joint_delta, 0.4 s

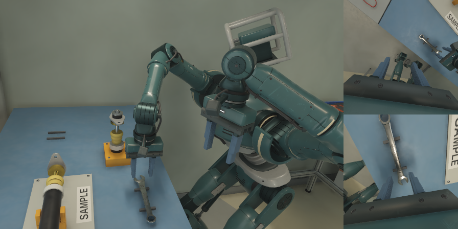R joints 124 -9 -127 74 -42 67 160, 458 73 69, 0 0 -100, 99 -15 0, 44. L joints 142 61 -104 102 -58 114 -117, 360 308 282, 1 -1 -100, 30 -95 1, 57. Torso joints 250. Base. Camera 706 734 603, -41 -81 -41, -91 40 10

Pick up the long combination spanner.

R457455484468485469512500 B500500500
